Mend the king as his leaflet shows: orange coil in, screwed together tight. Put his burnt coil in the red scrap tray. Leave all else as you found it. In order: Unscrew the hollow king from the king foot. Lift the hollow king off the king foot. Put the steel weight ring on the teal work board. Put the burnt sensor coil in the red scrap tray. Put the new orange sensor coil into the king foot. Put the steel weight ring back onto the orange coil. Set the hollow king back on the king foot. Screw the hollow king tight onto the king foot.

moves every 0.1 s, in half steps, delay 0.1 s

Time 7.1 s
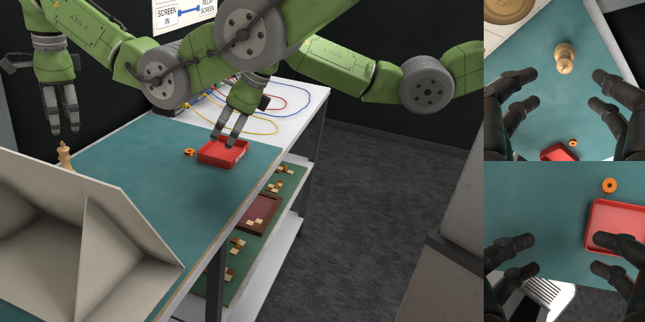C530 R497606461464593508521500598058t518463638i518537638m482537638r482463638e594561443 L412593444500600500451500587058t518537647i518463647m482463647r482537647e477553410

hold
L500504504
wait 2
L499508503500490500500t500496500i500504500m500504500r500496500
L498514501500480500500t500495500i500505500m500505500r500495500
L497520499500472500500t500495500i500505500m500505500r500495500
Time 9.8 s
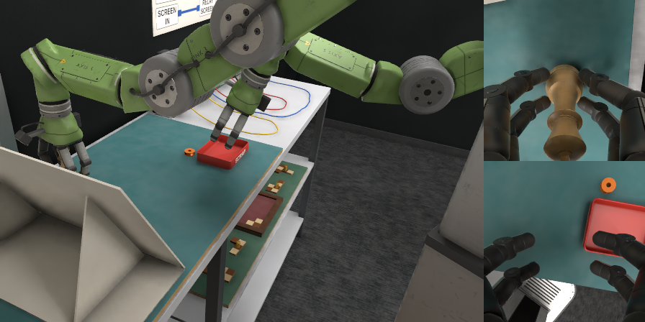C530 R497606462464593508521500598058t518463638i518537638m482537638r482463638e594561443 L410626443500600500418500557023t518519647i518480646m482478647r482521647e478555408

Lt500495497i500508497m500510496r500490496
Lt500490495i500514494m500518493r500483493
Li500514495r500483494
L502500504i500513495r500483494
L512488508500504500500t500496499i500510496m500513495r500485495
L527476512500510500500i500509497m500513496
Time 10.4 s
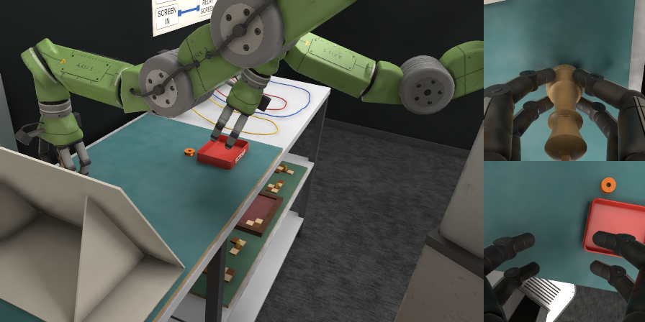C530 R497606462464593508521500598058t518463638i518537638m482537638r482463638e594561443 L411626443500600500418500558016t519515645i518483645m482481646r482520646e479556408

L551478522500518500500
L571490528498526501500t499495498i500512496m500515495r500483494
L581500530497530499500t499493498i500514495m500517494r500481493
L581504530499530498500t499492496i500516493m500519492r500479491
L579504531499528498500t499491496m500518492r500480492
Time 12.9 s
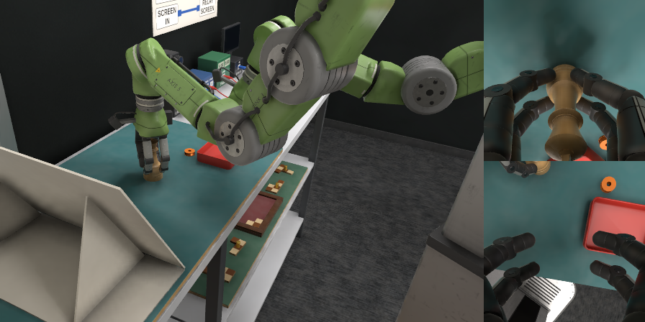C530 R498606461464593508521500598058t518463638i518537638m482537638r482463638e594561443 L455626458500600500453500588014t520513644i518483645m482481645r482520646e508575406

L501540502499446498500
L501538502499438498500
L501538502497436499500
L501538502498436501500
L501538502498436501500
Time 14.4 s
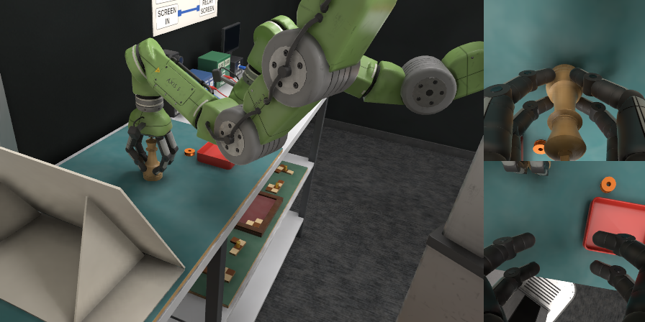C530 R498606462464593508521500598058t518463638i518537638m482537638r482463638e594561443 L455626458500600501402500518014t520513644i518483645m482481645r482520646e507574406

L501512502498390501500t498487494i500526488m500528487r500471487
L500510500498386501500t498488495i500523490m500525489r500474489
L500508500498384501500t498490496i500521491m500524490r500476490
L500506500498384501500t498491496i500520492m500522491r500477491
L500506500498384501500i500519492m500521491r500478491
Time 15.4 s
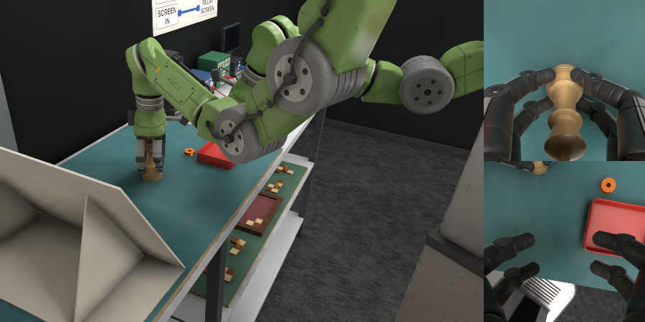C530 R497606462464593508521500598058t518463638i518537638m482537638r482463638e594561443 L455626458500600501524501403014t520513644i518483645m482481646r482520646e508573405

L503510501497384499500
L503510501498386501500
L502510499500384500500
L502510499500384500500
L503510501499384498500
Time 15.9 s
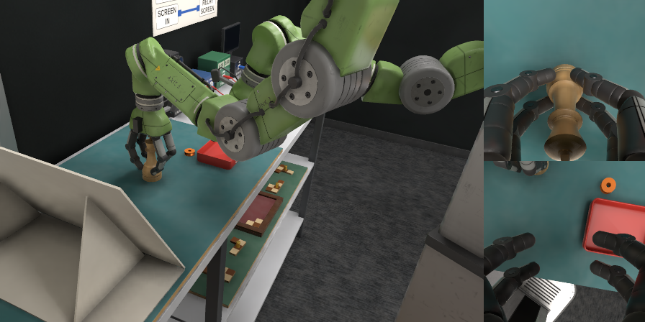C530 R497606462464593508521500598058t518463638i518537638m482537638r482463638e594561443 L455626458500600500595500469014t520513644i518483645m482481646r482520646e508572405

L503510501499384498500
L503508501500384500500i500516493m500518493r500481493
L503508501500384500500
L503510503500384500500
L503510503499392498500
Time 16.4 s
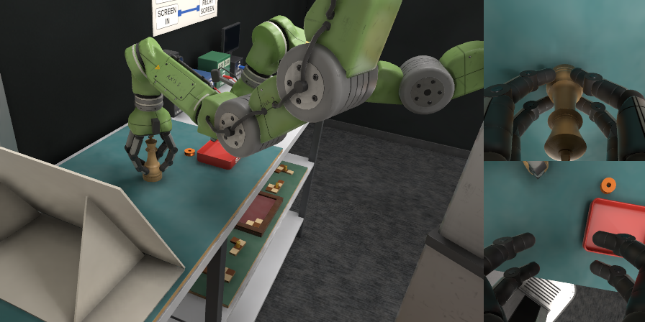C530 R497606462464593508521500598058t518463638i518537638m482537638r482463638e594561443 L455626458500600500577500564014t520513644i518483645m482481646r482520646e508570405

L503510503499430498500
L503510503500470500500
hold
hold
L503506503499504498500t499493497i500516494
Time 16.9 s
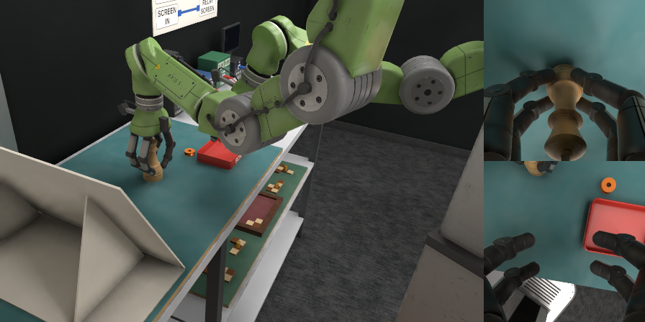C530 R497606462464593508521500598058t518463638i518537638m482537638r482463638e594561443 L455626458500600500553500585014t520513644i518483645m482481646r482520646e509569405

L502504504499508498500t499498499i500510496m500512495r500487495
L501502502500508500500t499507501i500498500m500500499r500498499
L501502502500508500500t499514503i500490502m500492501r500507501
L501502502500510500500t499515503i500488502m500490502r500508501
L499504503500512500500t499511502i500489502m500490502r500508501
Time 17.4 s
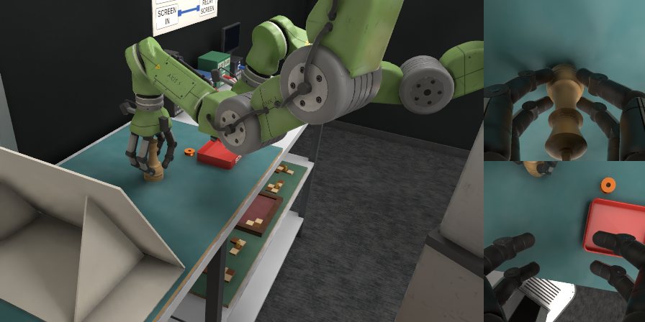C530 R497606462464593508521500598058t518463638i518537638m482537638r482463638e594561443 L455626458501600500559500581033t519525646i518476646m482476646r482525646e509569404

L500504504500518500500t499503500i500495500m500496500r500504500
L500502504498530501500i500499500r500501500
L500502504498564501500
L499504503500596500500
L501504502500616500500
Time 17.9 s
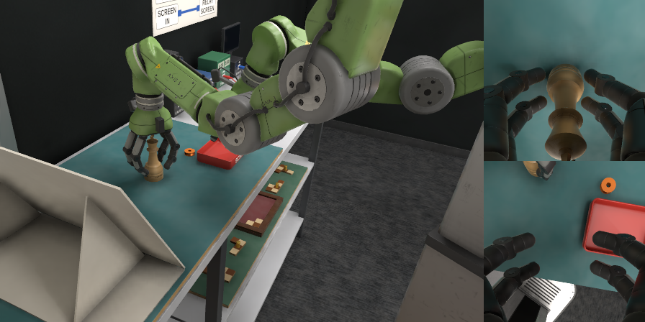C530 R497606462464593508521500598058t518463638i518537638m482537638r482463638e594561443 L455626458500600500588500547041t518528647i518472647m482472646r482528647e509570405

L499502503500620500500
Re497496499 L501504502500622500500e500514496
L499502503500620500500
L501504502499620498500
L500502504499620498500
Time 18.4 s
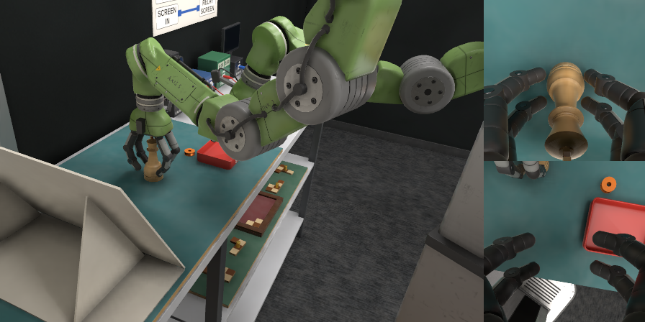C530 R497606462464593508521500598058t518463638i518537638m482537638r482463638e594561443 L455626458500600500584500446040t518528647i518472647m482472646r482528647e509572405

L499506503500620500500
L500502504500620500500
L501502502500620500500
L500502504500620500500
L499504503500622500500
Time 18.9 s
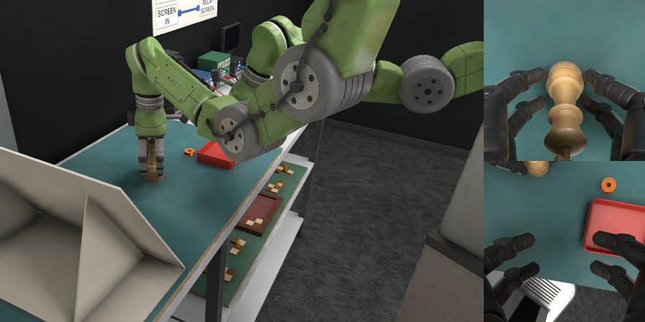C530 R497606462464593508521500598058t518463638i518537638m482537638r482463638e594561443 L455626458500600500494500400040t518528647i518472647m482472646r482528647e508573405

L501504502498620501500
L501504502498620501500
L500504504500620500500
L500502504499622498500
L501504502500620500500
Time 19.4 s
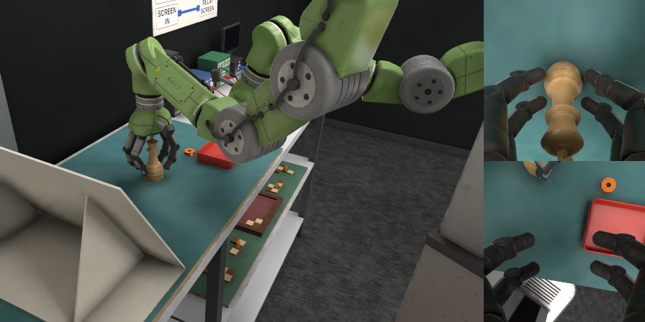C530 R497606462464593508521500598058t518463638i518537638m482537638r482463638e594561443 L455626458500600500410500457040t518528647i518472647m482472646r482528647e508574405

L499502503500620500500
L499504503500620500500
L499502503500620500500
L501504502500620500500
L501502502500622500500
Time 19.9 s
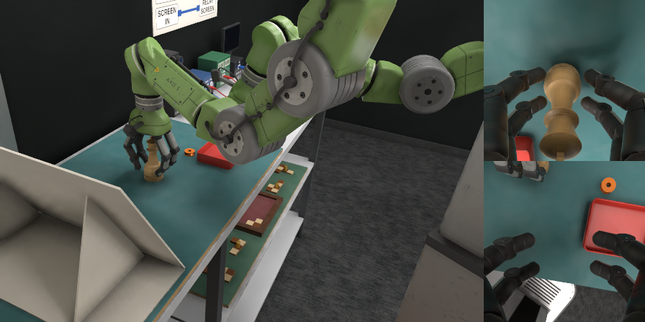C530 R497606462464593508521500598058t518463638i518537638m482537638r482463638e594561443 L455626458500600500418500558040t518528647i518472647m482472646r482528647e508574405

L502502504500614500500
L502504504500574500500
hold
L499504503
hold
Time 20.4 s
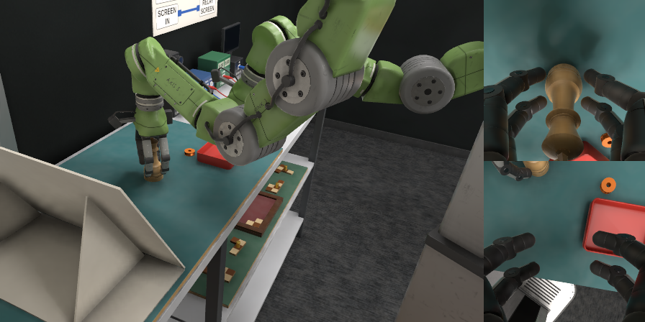C530 R497606462464593508521500598058t518463638i518537638m482537638r482463638e594561443 L455626458501600500460500592040t518528647i518472647m482472646r482528647e508575405

Lt500497500i500503500m500502500r500497500
Lt500492500i500509500m500508500r500492500
Lt500488500i500512500m500511500r500488500
Lt500490500i500507500m500511500r500489500
Lt500495500i500506500m500499500r500495500
Lt500498499i500506498m500505498r500495498
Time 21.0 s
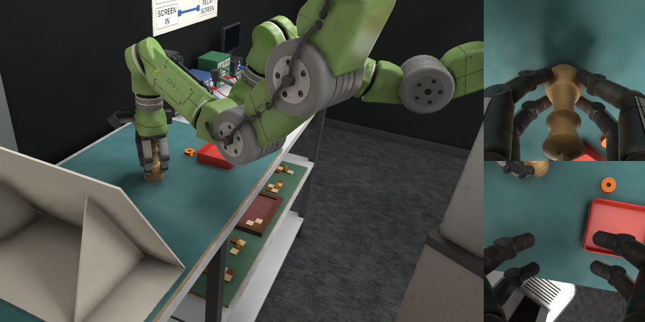C530 R497606462464593508521500598058t518463638i518537638m482537638r482463638e594561443 L455626458500600500459500591021t518518647i518480647m482478647r482520648e508575405

L501508502t500493497i500514495m500513495r500487495
Lt500488495i500520492m500520493r500480492
L502508504t500491496i500516493m500517494r500483493
L500508504t500491496i500518492m500518493r500481492
Lt500490496i500520491m500520492r500479491
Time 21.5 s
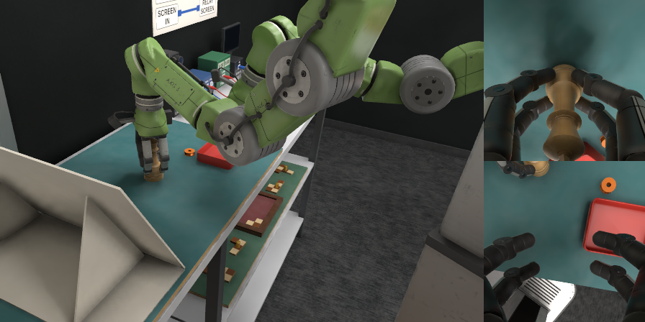C530 R497606462464593508521500598058t518463638i518537638m482537638r482463638e594561443 L455626458500600500459500591015t519514645i518483646m482480646r482520647e508575405

Li500521491m500521492r500478491
L500508504500494500500
L502508504500456500500t499491496
L501508502498412501500
L501508502498386501500
L500508504500382500500
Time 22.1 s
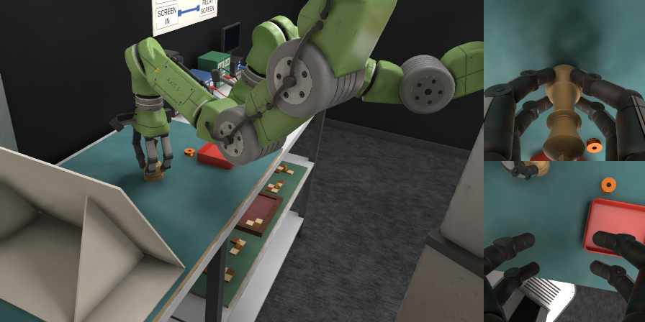C530 R497606462464593508521500598058t518463638i518537638m482537638r482463638e594561443 L455626458500600500428500569014t519513645i518483646m482480646r482520647e508574405

L500508504500380500500
L500508504500380500500
L499508503498382501500
L499510503498382501500
L499510503500380500500
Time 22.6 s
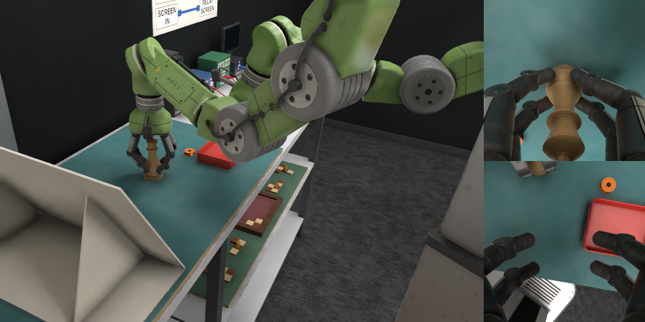C530 R497606462464593508521500598058t518463638i518537638m482537638r482463638e594561443 L455626458500600500404500473014t519513645i518483646m482480646r482520647e508573405

L498508501500380500500
L498508501500380500500
L496510502498382501500
L498510501497380499500
L500510500499380498500
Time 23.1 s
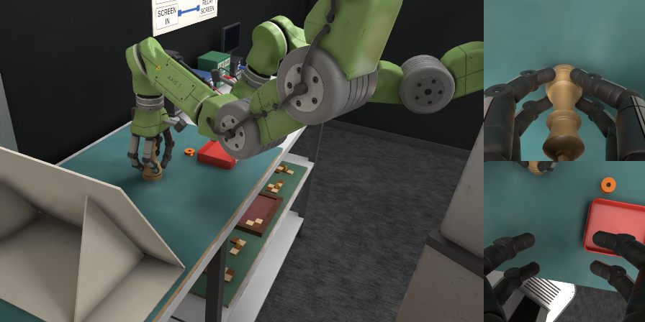C530 R497606462464593508521500598058t518463638i518537638m482537638r482463638e594561443 L455626458500600500475500403014t519513645i518483646m482480646r482520647e508571405

L500510500500382500500
L500510500498382501500
L499510498497382499500
L501510497499380498500
L501510497500380500500
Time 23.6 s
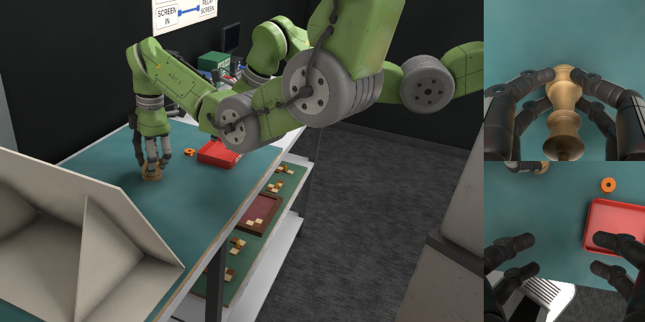C530 R497606462464593508521500598058t518463638i518537638m482537638r482463638e594561443 L455626459500600500570500429014t519513645i518483646m482480646r482520647e508568405

L502510499498382501500
L502510499497382499500
L502510499499380498500
L503510501500380500500
L504510500500380500500
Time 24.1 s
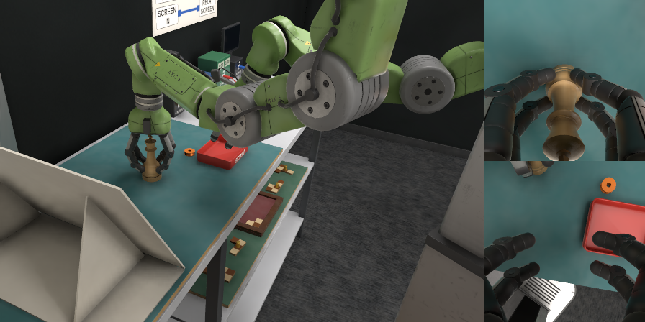C530 R497606462464593508521500598058t518463638i518537638m482537638r482463638e594561443 L455626458500600500597500525014t519513645i518483646m482480646r482520647e508565405

L504510500499382498500
L504512500499388498500
L503512501500426500500
L503512503500470500500
hold
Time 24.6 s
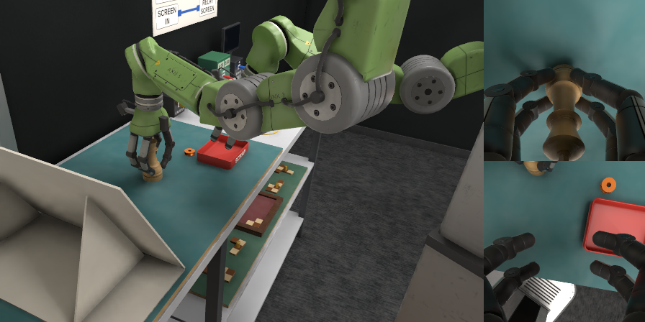C530 R497606462464593508521500598058t518463638i518537638m482537638r482463638e594561443 L455626458499600500547500588014t519513645i518483646m482480646r482520647e509562404

hold
L503506503499504498500
L503504503499506498500t499497498i500514494m500514495r500485494
L501502502500508500500t499507501i500500498m500502499r500498498
L501502502500508500500t499514502i500490500m500493501r500507500
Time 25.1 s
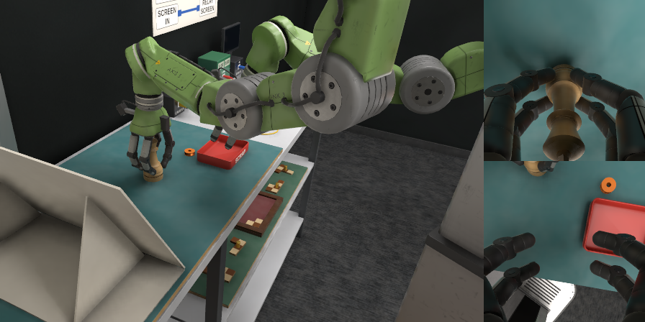C530 R497606462464593508521500598058t518463638i518537638m482537638r482463638e594561443 L455626458500600500549500587015t519513645i518483646m482480646r482520647e509562405

L501502502500510500500t499515502i500488501m500491501r500508500
L501504502500512500500t500512501i500487501m500491500r500508500
L499504503500518500500t500504500i500495500m500496500r500504500
L500502504500530500500i500499500
L500502504500564500500t500498500
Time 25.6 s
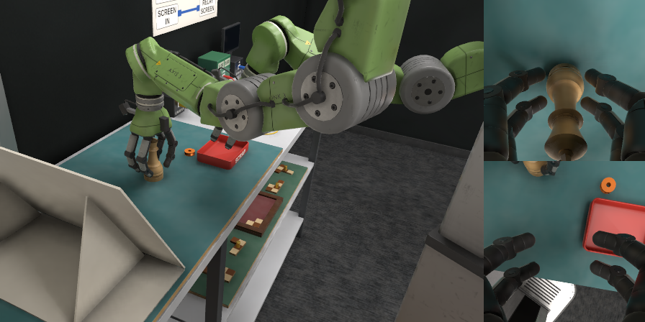C530 R497606462464593508521500598058t518463638i518537638m482537638r482463638e594561443 L455626458500600500559500581043t518530646i518471646m482471646r482529646e509563404

L500502504500598500500
Re497496499 L499504503500616500500e500518496
L499502503500620500500
L501504502498622501500
L499502503500620500500
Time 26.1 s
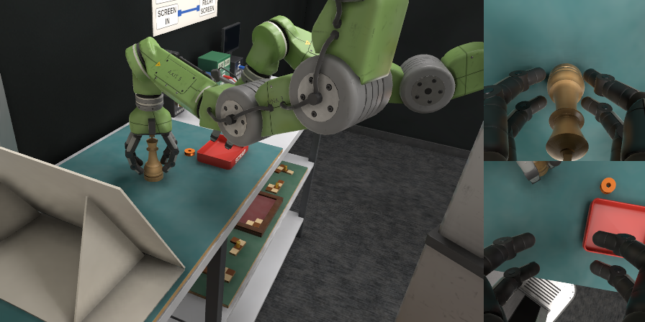C530 R497606462464593508521500598058t518463638i518537638m482537638r482463638e594561443 L455626458500600500600500505040t518528646i518472647m482471646r482529646e509566404

L501504502500620500500
L501504502500620500500
L502504504498622501500
L499504503497620499500
L499502503499620498500
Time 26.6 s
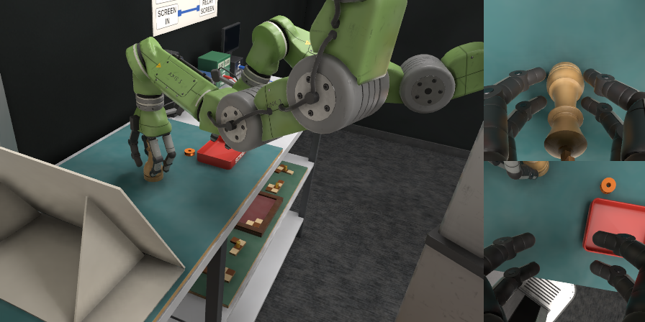C530 R497606462464593508521500598058t518463638i518537638m482537638r482463638e594561443 L455626458500600500552500415040t518528646i518472647m482471646r482529646e509568405

L499502503500620500500
L501504502500620500500
L500504504500620500500
L500504504500620500500
L499502503500620500500
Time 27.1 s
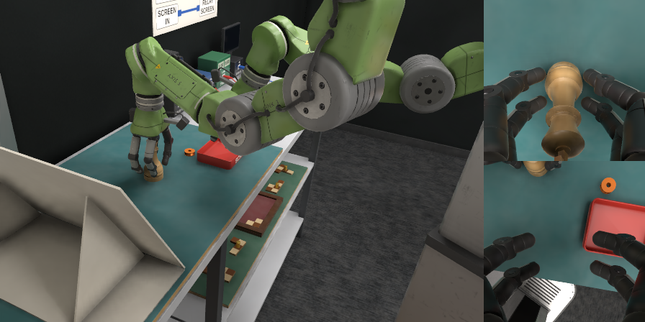C530 R497606462464593508521500598058t518463638i518537638m482537638r482463638e594561443 L455626458500600500451500413040t518528646i518472647m482471646r482529646e509570405

L501502502498622501500
L501502502498620501500
L502504504500620500500
L500504504500620500500
L499504503500620500500
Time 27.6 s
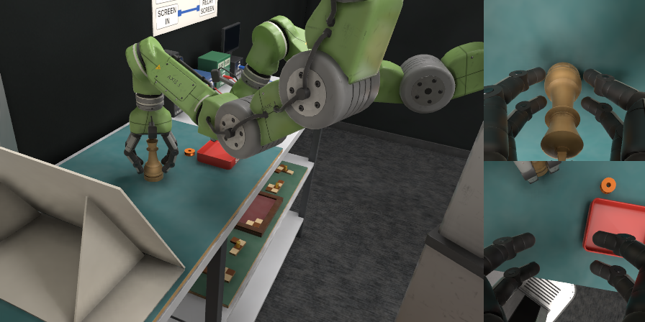C530 R497606462464593508521500598058t518463638i518537638m482537638r482463638e594561443 L455626458500600500400500500040t518528646i518472647m482471646r482529646e509572405

L499502503500622500500
L501502502500620500500
L500502504500612500500
L501504502498574501500
hold
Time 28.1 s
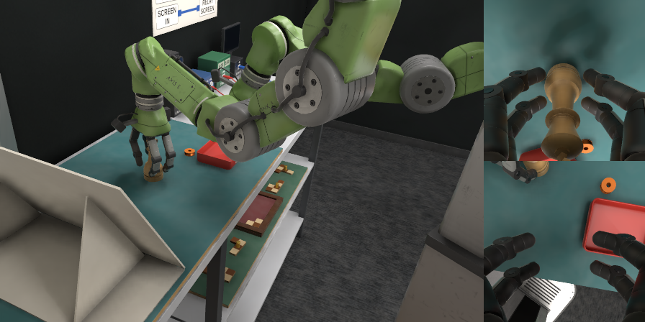C530 R497606462464593508521500598058t518463638i518537638m482537638r482463638e594561443 L455626458500600500448500585040t518528646i518472647m482471646r482529646e508573405

hold
hold
L500502504500500500500t500495500i500505500m500505500r500495500
Lt500489500i500511500m500511500r500489500
Lt500488500i500512500m500512500r500489500
Lt500499500i500502500m500502500r500498500
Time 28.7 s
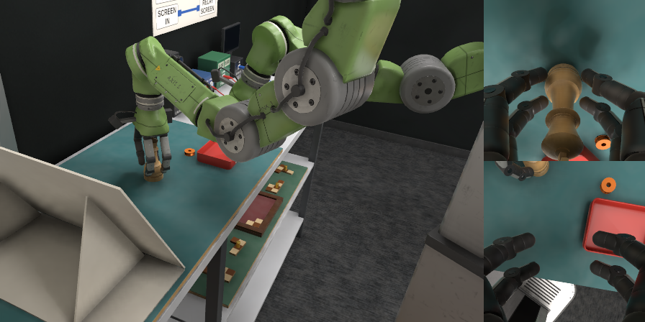C530 R497606462464593508521500598058t518463638i518537638m482537638r482463638e594561443 L455626458500600500453500588027t518521647i518478647m482477647r482522646e508573405

L501504502t500497498i500507497m500508497r500493497
L501506502t500491496i500514494m500516494r500485494
L499506503t500487495i500519492m500520492r500480492
L499506503
L499508503
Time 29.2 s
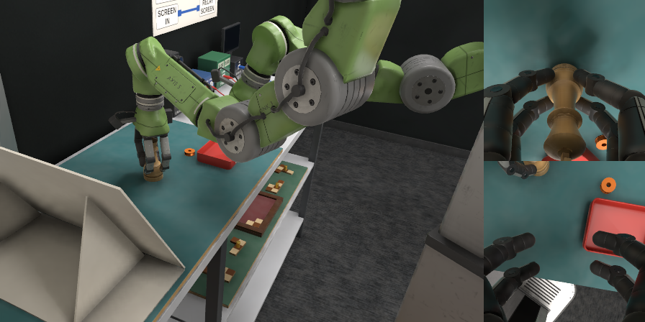C530 R497606462464593508521500598058t518463638i518537638m482537638r482463638e594561443 L455626458500600500453500588017t519515645i518482646m482481646r482520646e508573405

hold
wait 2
L499508503500474500500
L499508503500430500500
L499508503500396500500
L499508503500384500500
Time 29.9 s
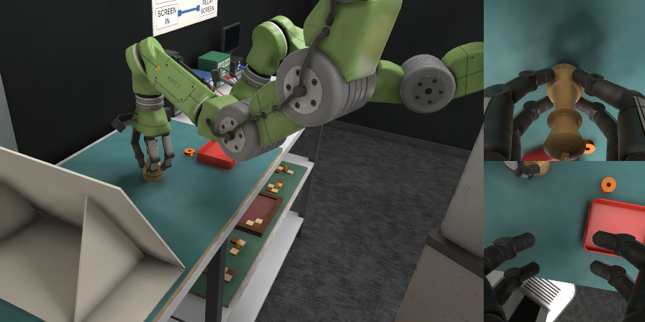C530 R497606462464593508521500598058t518463638i518537638m482537638r482463638e594561443 L455626458500600500422500563017t519515645i518482645m482481646r482520646e508572405

L499510503500382500500
L499508503500380500500
L501508502500380500500
L501510502500382500500
L499510503499382498500
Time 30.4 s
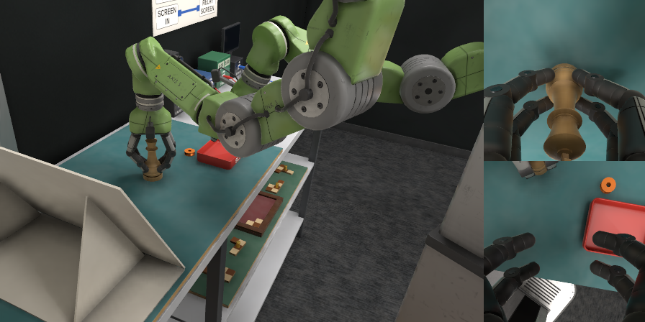C530 R497606462464593508521500598058t518463638i518537638m482537638r482463638e594561443 L455626458500600500406500465017t519515645i518482645m482481646r482520646e509570404

L499508503499382498500
L499508503498380501500
L499510503498380501500
L501510502500380500500
L500510500500380500500
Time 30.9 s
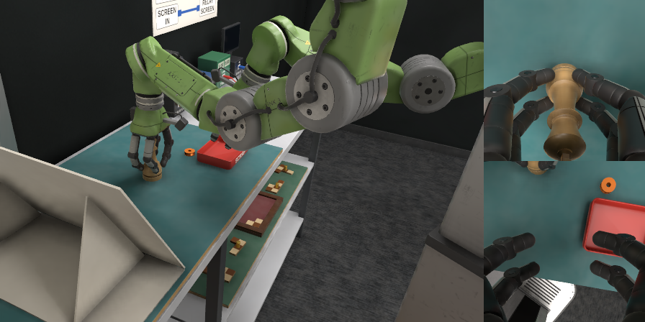C530 R497606462464593508521500598058t518463638i518537638m482537638r482463638e594561443 L455626458500600500482500402017t519515645i518482645m482481646r482520646e509567405

L500510500500382500500
L500510500500382500500
L500510500499380498500
L500510500499380498500
L502510499497382499500
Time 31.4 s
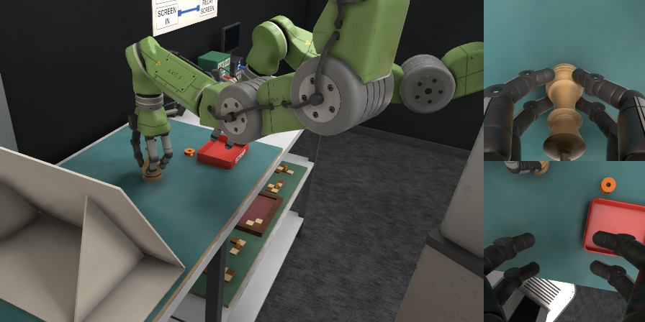C530 R497606462464593508521500598058t518463638i518537638m482537638r482463638e594561443 L455626459500600501576500435017t519515645i518482645m482481646r482520646e508563405

L502510499498382501500
L502510499500380500500
L502512499500380500500
L502512499499380498500
L504510500497382499500
